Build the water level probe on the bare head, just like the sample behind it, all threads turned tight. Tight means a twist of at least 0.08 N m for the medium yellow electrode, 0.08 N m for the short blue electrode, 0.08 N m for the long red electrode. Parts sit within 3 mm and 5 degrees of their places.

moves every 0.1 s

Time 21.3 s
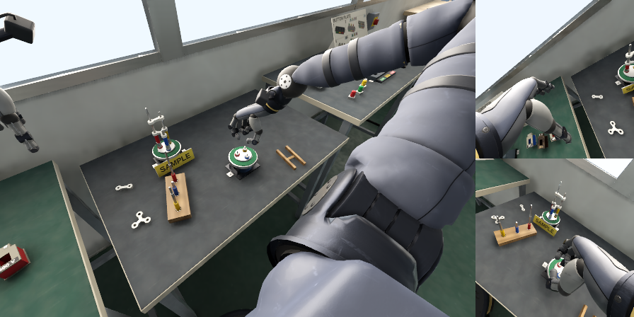C546 R507600364488596476421506561011t517528606i518566608m506543574r490540566l479539559e587514325 L399559326500600500575500433096t515512623i521394624m504394625r487393622l472396602e393540237 E451546

R510471470503506504500
R508477476502504503500
R505485484502503502500
R502493493
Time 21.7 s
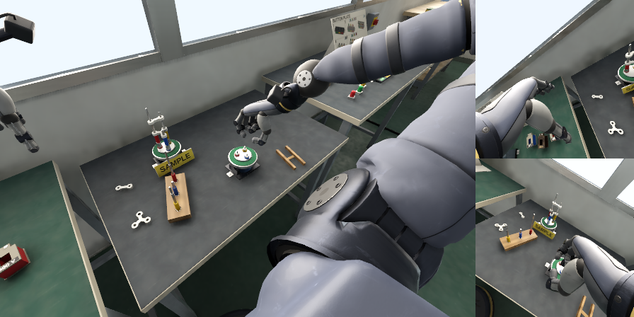C546 R509591355483597481425500567011t517528606i518566608m506543574r490540566l479539559e591504310 L399559326500600500575500433096t515512623i521394624m504394625r487393622l472396602e393540238 E451546

R500498498
hold
hold
hold
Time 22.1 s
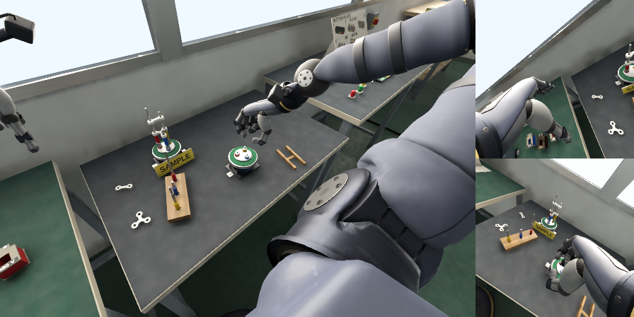C546 R509591355483597481425500566011t517528606i518566608m506543574r490540566l479539559e592504309 L399559326500600500575500433096t515512623i521394624m504394625r487393622l472396602e393540237 E451546

B500500498
B500500493
B500500487
B500500480
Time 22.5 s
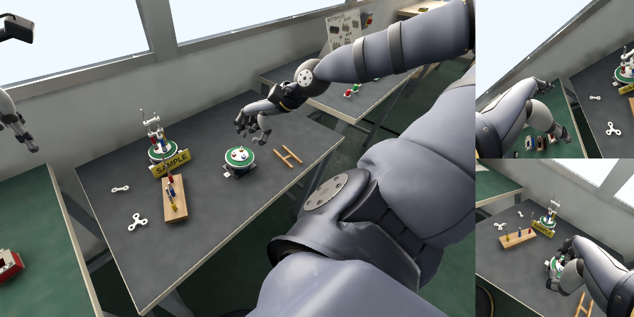C546 R509591355483597481425500566011t517528606i518566608m506543574r490540566l479539559e591504310 L399559326500600500575500433096t515512623i521394624m504394625r487393622l472396602e393540237 E451546

B501500474
R502500500 L501500501 B501500469
B500500465
B500500459
